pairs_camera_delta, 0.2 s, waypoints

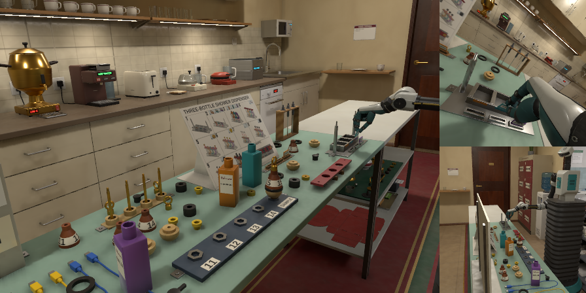R 616 -78 1436, -25 87 43, -64 -48 60, 0, tips 15 38 124, 23 50 126, 6 53 125, -10 42 56, -22 42 51. Base. Camera 459, -3 -96 -29

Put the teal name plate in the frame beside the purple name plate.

position x=+7 y=+30 z=+10 rotation rx=+0.2 ry=-0.3 rz=+0.4 thumb thumb_x=+5 thumb_y=+16 thumb_z=-5 index index_x=-1 index_y=-3 index_z=-2 middle middle_x=-1 middle_y=-5 middle_z=-3 ring ring_x=+0 ring_y=-1 ring_z=+1 little little_x=+0 little_y=+0 little_z=+0 | base forward=+0 left=-1 turn_left=-0.1
